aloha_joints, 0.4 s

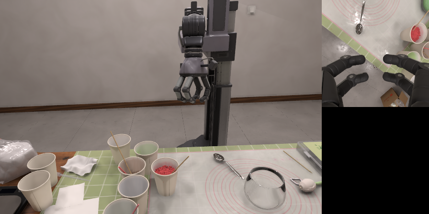R joints -83 170 170 0 -73 39, 161 885 196, 3 29 -96, 72 66 22, 29, tips 18 -24 131, 18 21 131, -18 21 131, -18 -21 131. Torso joints 852. Camera 248 1573 501, 3 -91 -41, -100 -1 -5
[-1.445, 0.170, 0.170, 0.003, -1.276, 0.679, 0.23, 0.018, -0.024, 0.131, 0.018, 0.021, 0.131, -0.018, 0.021, 0.131, -0.018, -0.021, 0.131, 0.852]

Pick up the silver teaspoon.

[-1.537, 0.198, 0.198, 0.003, -1.195, 0.965, 0.16, 0.018, -0.020, 0.130, 0.018, 0.017, 0.130, -0.018, 0.017, 0.130, -0.018, -0.017, 0.130, 0.853]
